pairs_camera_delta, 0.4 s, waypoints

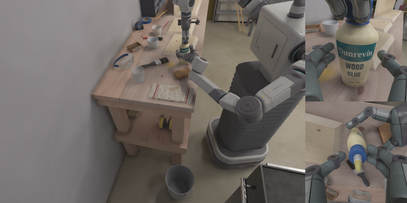R 209 -401 1162, 8 66 74, -8 75 -66, 39, tips 0 -29 145, 12 27 146, -12 27 146. L 217 -342 1215, -24 -56 79, 96 -25 12, 82, tips 0 50 146, 12 -49 147, -12 -49 147. Camera 1798, -8 -66 -75

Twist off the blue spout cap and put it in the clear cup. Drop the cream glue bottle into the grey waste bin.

R: position x=+0 y=+2 z=+1 rotation rx=+0.0 ry=-0.1 rz=-0.1 grip=-12 thumb thumb_x=+0 thumb_y=+7 thumb_z=+0 index index_x=+0 index_y=-7 index_z=+0 middle middle_x=+0 middle_y=-7 middle_z=+0 | L: position x=-1 y=-1 z=+2 rotation rx=+0.0 ry=-0.1 rz=-0.1 grip=-9 thumb thumb_x=+0 thumb_y=-3 thumb_z=+0 index index_x=+0 index_y=+6 index_z=+0 middle middle_x=+0 middle_y=+6 middle_z=+0
